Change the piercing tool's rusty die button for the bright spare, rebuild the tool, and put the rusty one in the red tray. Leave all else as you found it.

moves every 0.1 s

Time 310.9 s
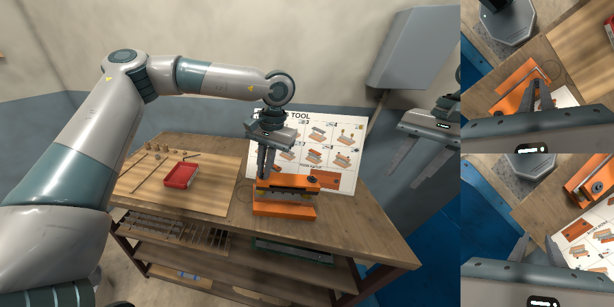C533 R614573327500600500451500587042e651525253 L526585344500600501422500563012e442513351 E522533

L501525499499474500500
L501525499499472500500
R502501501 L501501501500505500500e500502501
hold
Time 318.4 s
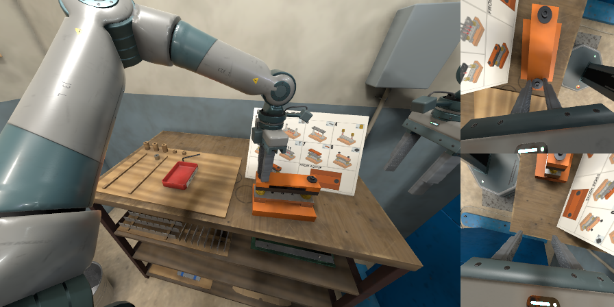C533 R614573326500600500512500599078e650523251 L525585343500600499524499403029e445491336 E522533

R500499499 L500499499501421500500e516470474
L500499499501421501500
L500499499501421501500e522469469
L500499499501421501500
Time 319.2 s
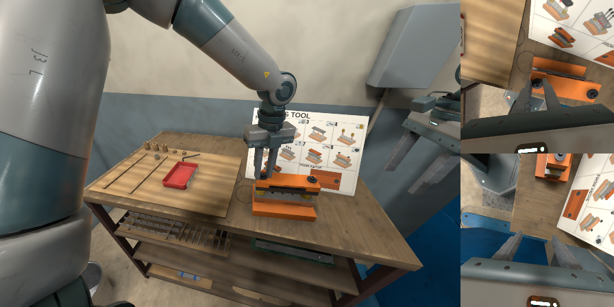C533 R614573326500600500511500599078e650523251 L525585343501600500597500522029e457473318 E522533

L500499499500444501500
hold
hold
hold
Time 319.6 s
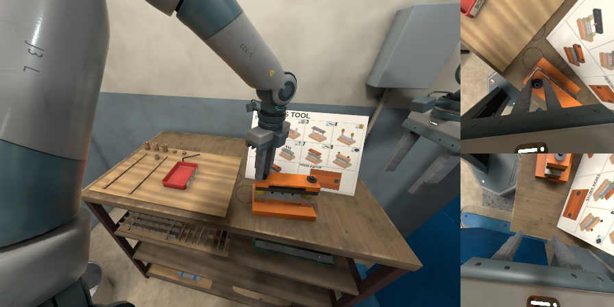C533 R614573326500600500511500599078e650523251 L525585343500600500576500565029e463469311 E522533

hold
hold
L500499499500500500511
hold
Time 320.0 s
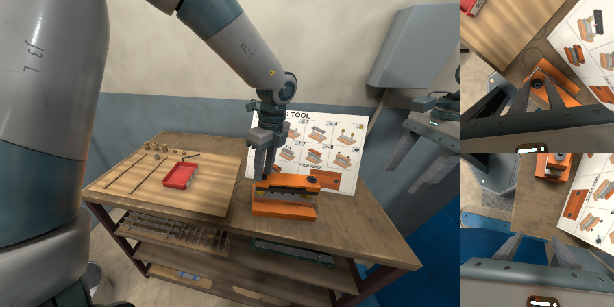C533 R614573326500600500511500599078e650523251 L525585343500600500576500565040e463469311 E522533

hold
hold
L500499498500504500500e498505506
L500500498500523501500e479518529
L500500498500546500500e460538556
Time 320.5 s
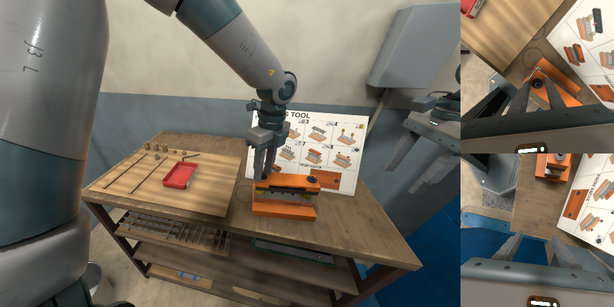C533 R614573326500600500511500599078e650523251 L525585343500600499579500561040e461470312 E522533

L500499500500564500500e452553570
L500499502500573499500
L500498502501576499500
L501498500501577499500
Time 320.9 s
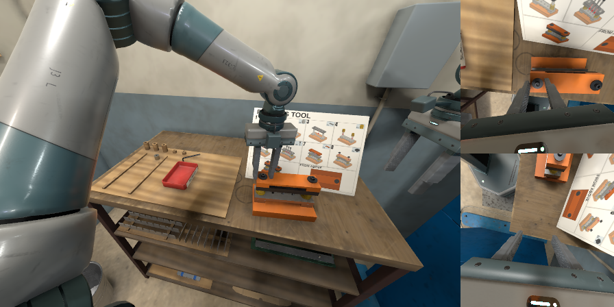C533 R614573326500600500511500599078e650523250 L525585343500600499600500496040e449484330 E522533

L501499499501578499500
L501499499500578500500
L500500500500578500500e491533524
L500500499500578500500
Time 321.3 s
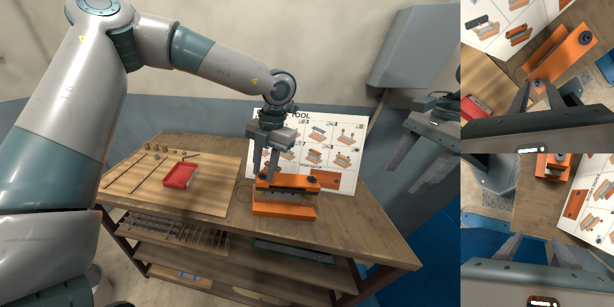C533 R614573326500600500511500599078e650523251 L525585343500600500565500424040e444495339 E522533

L500500499500579500500
L500499498500579500500e496529518
L501499498500579500500
L501500499500579500500e499526515
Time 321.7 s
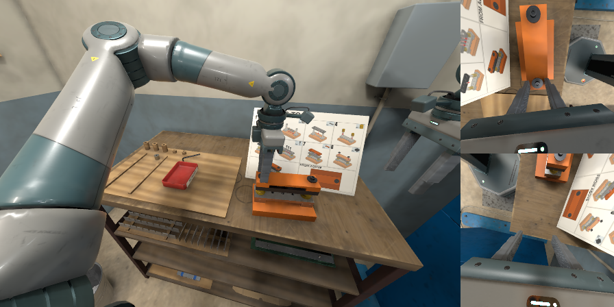C533 R614573326500600500511500599078e650523251 L525585343500600500488500401040e442503344 E522533

L501500499500579500500
L500500499500579500500
L500499499500579500500e501527513
L500500498500579501500
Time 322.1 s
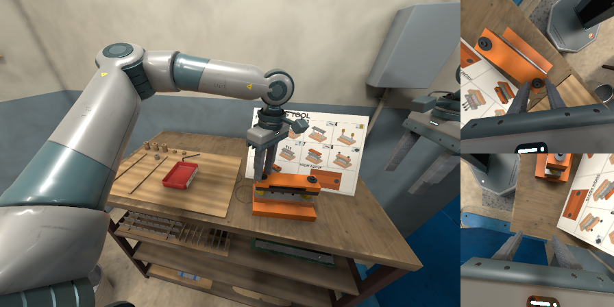C533 R614573326500600500511500599078e650523251 L525585343500600500418500442040e441511349 E522533

L501500498500579501500e503523510
L501500498500579501500
L501499499500579500500e502522509
L500500499500578500500
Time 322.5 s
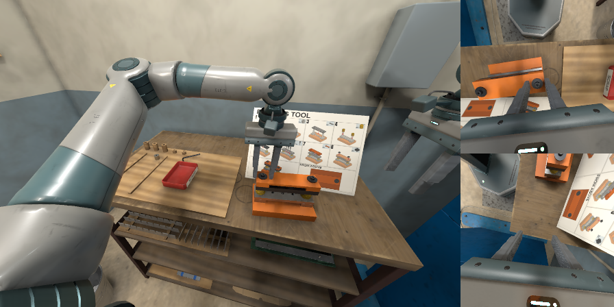C533 R614573326500600500511500599078e650523251 L525585343500600500402500522040e441518352 E522533

L500500499500578500500e502521508
L500501499500575500500
L501501499500556500500
L501500498500534500461
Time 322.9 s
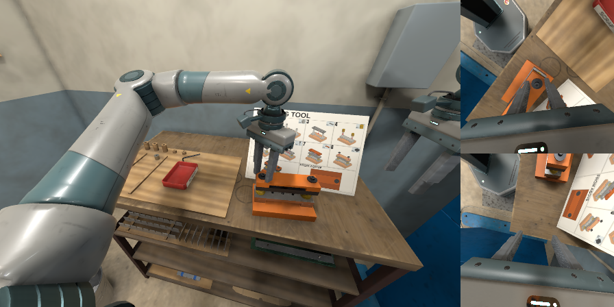C533 R614573326500600500511500599078e650523251 L525585343500600500446500584040e442524354 E522533

hold
hold
L500499499
L500499499501496500500
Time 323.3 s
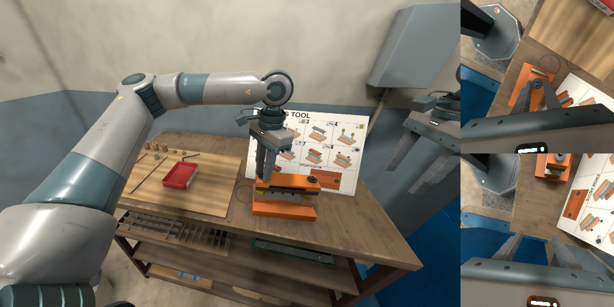C533 R614573326500600500511500599078e650523251 L525585343500600500457501590029e442525354 E522533

L500499499501477501500e500493498
L500499499500454501500
L500499499500436501500e500482494
L500499499500426501500
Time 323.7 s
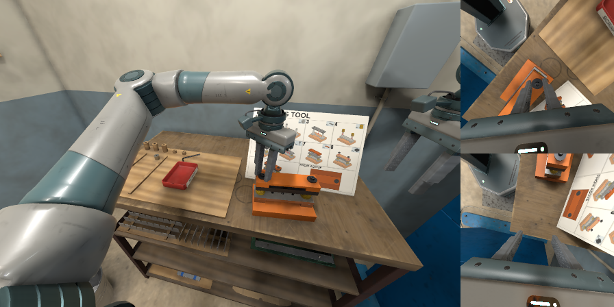C533 R614573326500600500511500599078e650523251 L525585343500600500428500570029e442523353 E522533

L500499499501423500500
L500499499501421501500e500479492
L500499499501421501500
L500499499500421501500e501477490
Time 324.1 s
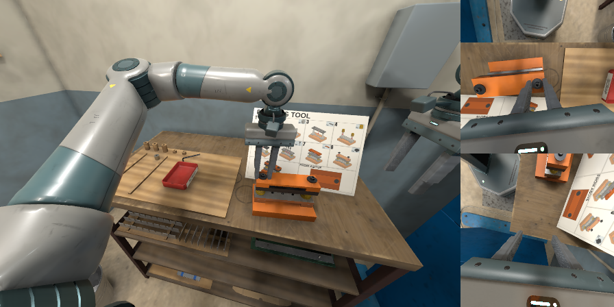C533 R614573326500600500511500599078e650523251 L525585343500600500400500496029e441516351 E522533

L500499499500421500500
L500499499500421500500e502476488
L500499499500421500500
L500499499500421501500
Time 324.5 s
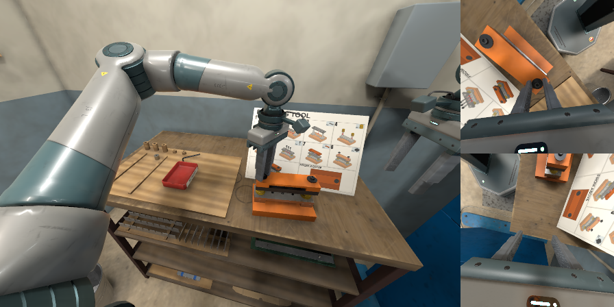C533 R614573326500600500511500599078e650523251 L525585343500600500428500431029e441509348 E522533

L500499499500421501500e505475486
L500499499500421501500
L500499499501421501500
L500499499501421501500e507473483
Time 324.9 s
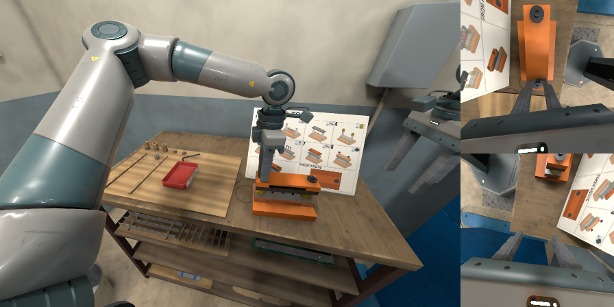C533 R614573326500600500511500599078e650523251 L525585343500600499513499401029e442501343 E522533

L500499499501421501500
L500499499501421500500e510470480
L500499499501421500500
L500499499501421501500
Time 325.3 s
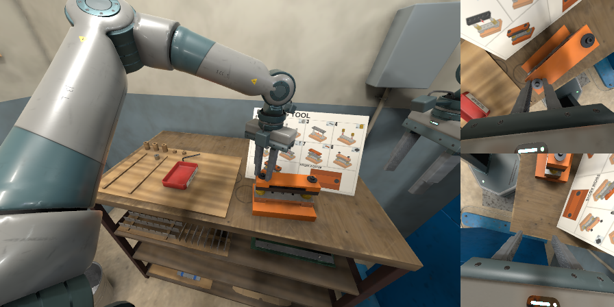C533 R614573326500600500511500599078e650523251 L525585343500600500582499443029e444493338 E522533

L500499499500421501500e516470475
L500499499500421501500
L500499499500421501500
L500499499501425501500
